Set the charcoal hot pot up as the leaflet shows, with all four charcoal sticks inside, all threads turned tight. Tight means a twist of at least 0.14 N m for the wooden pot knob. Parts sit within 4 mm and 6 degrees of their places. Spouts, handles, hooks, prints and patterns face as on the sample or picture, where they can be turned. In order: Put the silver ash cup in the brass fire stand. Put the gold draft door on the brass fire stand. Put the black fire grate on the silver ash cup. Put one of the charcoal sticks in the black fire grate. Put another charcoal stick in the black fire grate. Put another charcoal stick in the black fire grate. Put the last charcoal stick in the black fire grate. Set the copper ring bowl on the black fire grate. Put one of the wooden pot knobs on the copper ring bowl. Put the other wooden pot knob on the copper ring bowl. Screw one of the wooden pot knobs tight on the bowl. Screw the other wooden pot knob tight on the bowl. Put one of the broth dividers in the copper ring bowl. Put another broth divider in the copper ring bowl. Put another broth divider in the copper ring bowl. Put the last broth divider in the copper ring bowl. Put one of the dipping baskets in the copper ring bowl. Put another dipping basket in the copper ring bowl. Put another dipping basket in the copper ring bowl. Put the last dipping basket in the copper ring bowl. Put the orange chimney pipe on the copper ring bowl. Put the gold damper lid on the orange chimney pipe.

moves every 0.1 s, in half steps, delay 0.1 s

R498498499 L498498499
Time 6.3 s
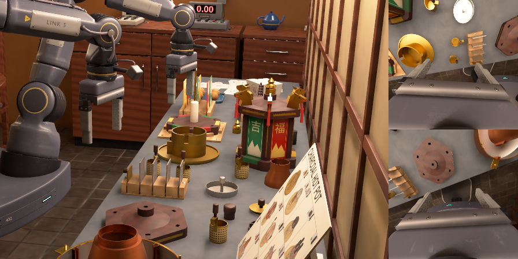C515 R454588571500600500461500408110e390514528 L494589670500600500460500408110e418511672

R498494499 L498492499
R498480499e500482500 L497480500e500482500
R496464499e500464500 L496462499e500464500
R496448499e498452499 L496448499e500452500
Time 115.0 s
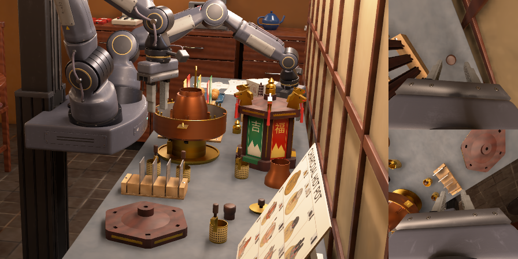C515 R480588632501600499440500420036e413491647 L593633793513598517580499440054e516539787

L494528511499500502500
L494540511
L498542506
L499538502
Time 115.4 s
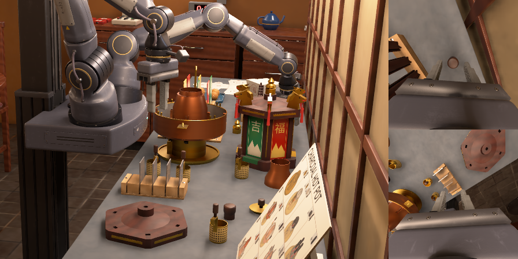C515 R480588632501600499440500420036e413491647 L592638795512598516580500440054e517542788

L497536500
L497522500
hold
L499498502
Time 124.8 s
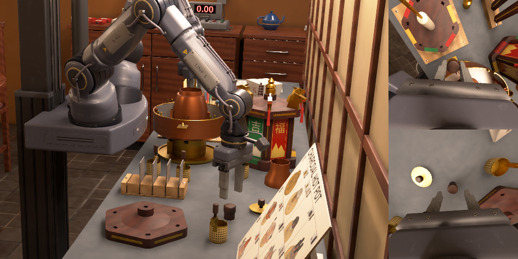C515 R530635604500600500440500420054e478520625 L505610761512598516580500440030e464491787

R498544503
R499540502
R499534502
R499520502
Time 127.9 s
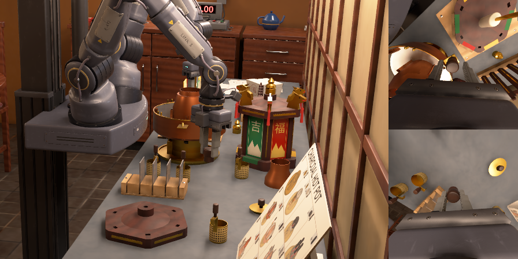C515 R515619643500600500576500435030e462504632 L505610761500600500571500571048e463490787

R469470575500416500500 L499500502498500499500
R471470576500416500500
R471468576500414500500
R469468575502414501500
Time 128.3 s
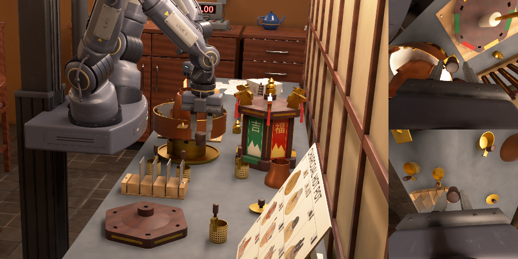C515 R509614656500600500598500483030e457501634 L505610761500600500571500571048e463491787

R468468576502414501500
R469468575502416501500
R469468575500414500500
R469472575500416500500
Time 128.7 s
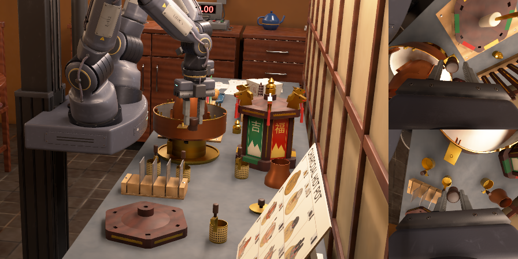C515 R503608672500600499590501543030e455499636 L505610761500600500571500571048e463491787

R472478567500424500500
R475486557502436501500
R482500542502452501500
R488518529502468501500
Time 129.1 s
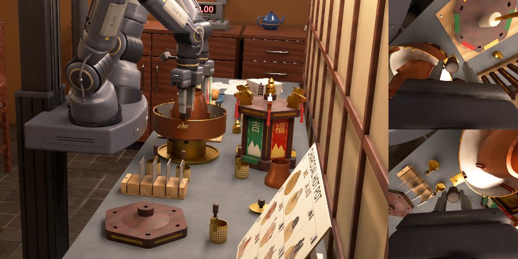C515 R498602686500600499553501585030e457498638 L505610762500600500571500571048e463491787

R493522515500484500500
R496512505501494498500
hold
hold
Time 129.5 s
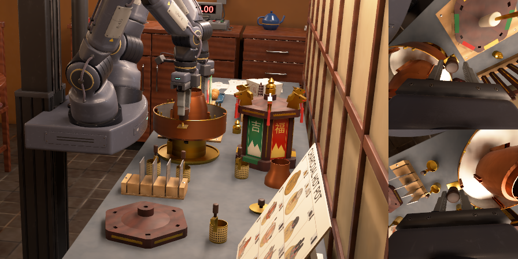C515 R496606691500600499534501594030e462500639 L505610762500600500571500571048e463491787

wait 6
R498500499
hold
hold
hold
R497500500
R496506499
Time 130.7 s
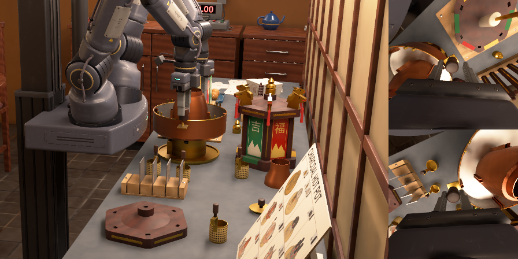C515 R496606691500600500534500594030e462500638 L505610762500600500571500571048e463491787

R497510498
R497510498500502500500
R497510500
R497510500
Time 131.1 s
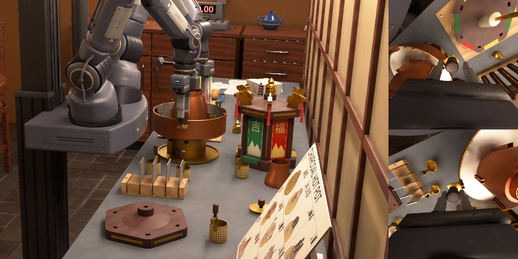C515 R495607691500600500535500594030e463501638 L505610762500600500571500571048e463491787

R497512500
R498512499
R497508500
hold
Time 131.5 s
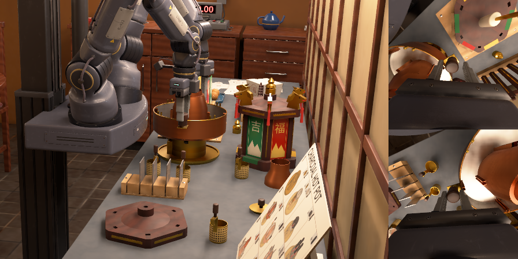C515 R495610691500600500535500594030e465502639 L505610762500600500571500571048e463491787

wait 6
R498500499500500500492 L497498500500500500476
hold
hold
hold
hold
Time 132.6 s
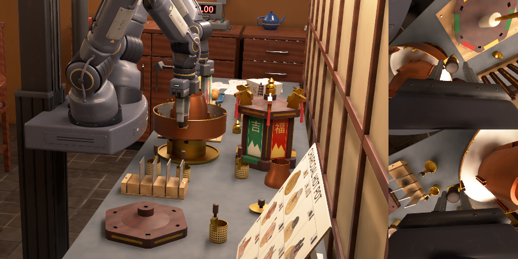C515 R495610691500600500535500594030e465502639 L505610762500600500571500571043e463490787

L503500502
R500500500500514500500 L503500502501514498500
R500500500500556500500 L503500502501556498492
R500500500500596500500 L503500502501596498500
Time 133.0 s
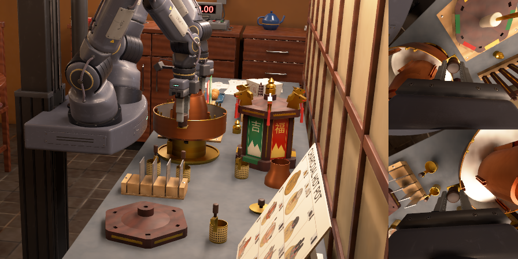C515 R495610691500600500538500593030e465502639 L505610761500600500573500568030e463491787

R498500499500612500500 L503500502500614497500
R498500499500618500500 L503500502500620497500
R498500499498620499500 L502500501501620498500
R498500499498618499500 L500500503501618498500
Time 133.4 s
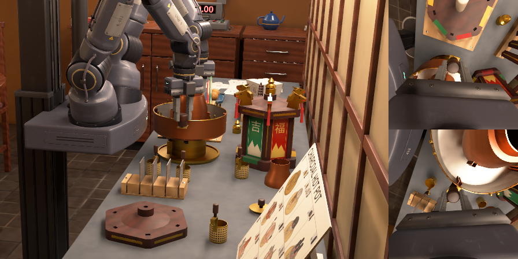C515 R495610691500600500590500543030e463499643 L505610761500600499600500501030e464491790

R498500499498618499500 L500500503500620497500
R498500499500616500500 L500500503500618497500
R498500499500618500500 L500500503500618497500
R498500499497616500500 L500500503498618499500
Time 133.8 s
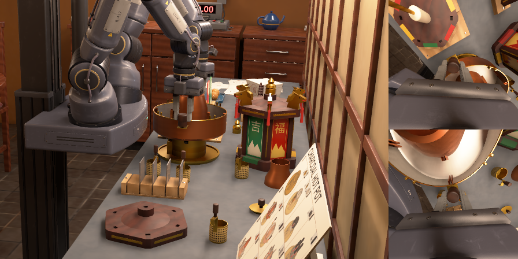C515 R495610691500600500592500461030e461496648 L505610761500600500568500427030e465492793

R498500499497618500500 L500500503498620499500
R498500499498618499500 L500500503498620499500
R498500499498616499500 L499500504500618497500
R498500499498618499500 L499500504498618499500
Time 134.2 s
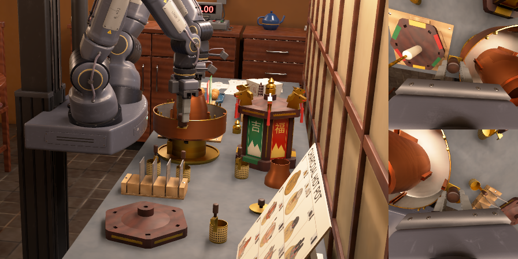C515 R495610691500600500533500406030e459494653 L505610761500600500491500400030e466493795

R498500499498618499500 L499500504500618500500
R498500499498618499500 L499500504500620500500
R498500499497616500500 L501500506500620500500
R498500499497616500500 L501500506501618498500
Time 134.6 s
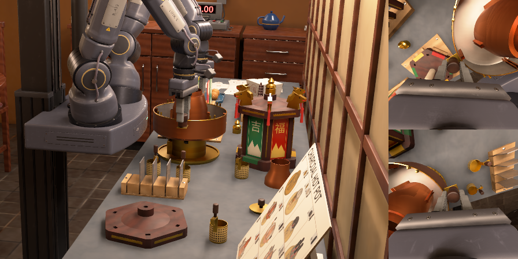C515 R495610691500600500452500412030e457492658 L505610761500600499420500440030e466494798

R498500499497618500500 L501500506501620498500
R500500500497616500500e494496523 L501500506501618498500e507510521
R500500500497618500500 L501500506501618498500
R500500500499620502500 L501500506501620498500
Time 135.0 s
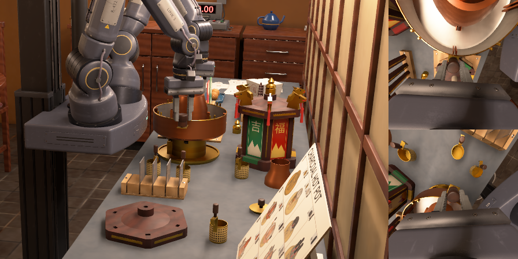C515 R495610691500600500406500466030e455491663 L505610761500600499400500508030e467496801

R499500502500618500500 L502500507501620498500
R499500502500602500500 L503500505501604498500
R500500500500560500500 L503500505500562497500
R500500500500522500500
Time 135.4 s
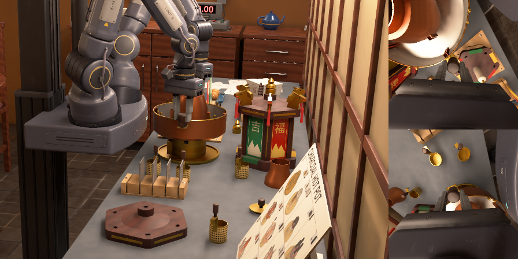C515 R495610691500600500416500555030e453489669 L505610761499600500446500584030e468498804

hold
hold
L500500500500500500500
hold
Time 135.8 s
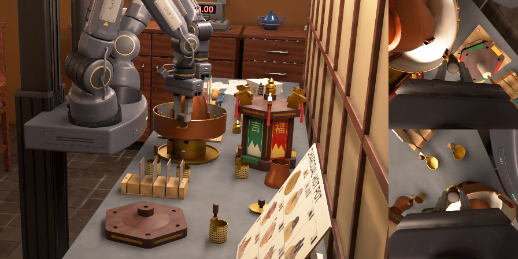C515 R495610691500600500422500563030e453489670 L505610761499600500454500589030e468498805

hold
hold
L498498499
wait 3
R500500500500498500511 L498498499500500500511
hold
hold
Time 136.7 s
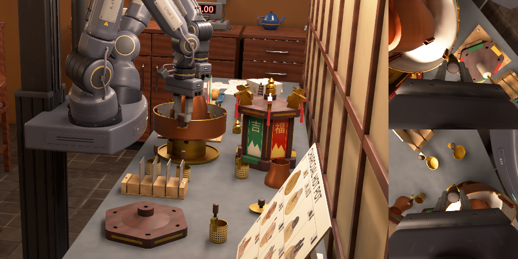C515 R495610691500600500422500563031e453489670 L505610761499600500454500589030e469498805

hold
hold
L497500500
R497498500500496500500 L497500500500498500500
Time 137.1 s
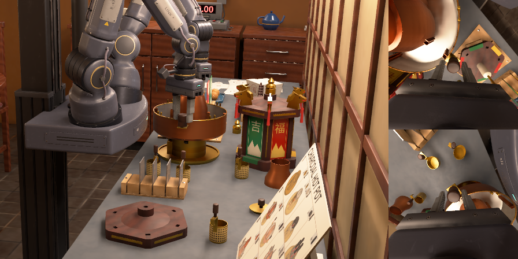C515 R495611691500600500422500562041e453489670 L505610761499600500454500589041e468498805

R498498499500462500500 L500500503500464497500
R498498499500418500500 L502500504501418496500
R498500499500390500500 L500500503502390497500
R498500499500384500500 L500500500500384500500
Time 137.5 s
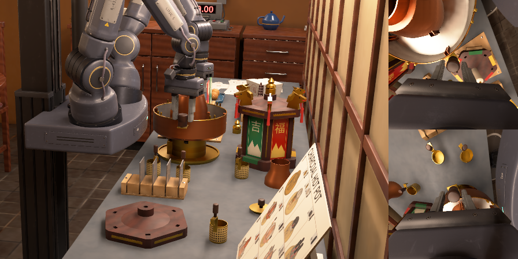C515 R495610691500600499404500529041e454490668 L505610762501600500425501566041e468497804

R498500499502382501500 L500498500498384499500
R497498500502382501500 L500498500498382499500
R497498500500382500500 L496498499500380500500
R498498499500382500500 L497500500500382500500
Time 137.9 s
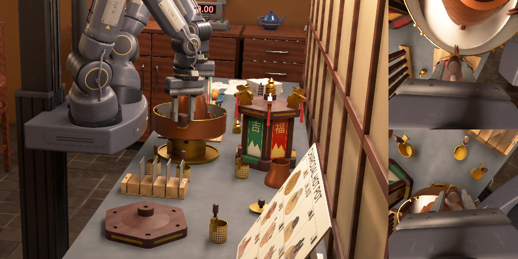C515 R495610691500600500414500449041e456491662 L505610762501600500401501489041e466495801

R498500499502382501500 L497500500500382500500
R500500500502382501500 L498498499497382500500
R500498500500382500500 L498498499498384499500
R497498500500382500500 L498498499498384499500
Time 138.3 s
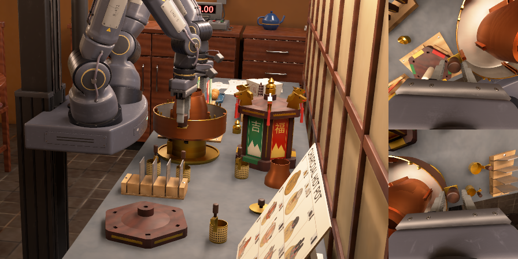C515 R496610691500600500481500402041e458492657 L505610762501600500441500419041e466494798

R497498500500382500500 L497500500500382500500
R497500500500380500500 L497498500499380502500
R498500499500382500500 L498498499498380499500
R498500499502384501500 L500498500498384499500
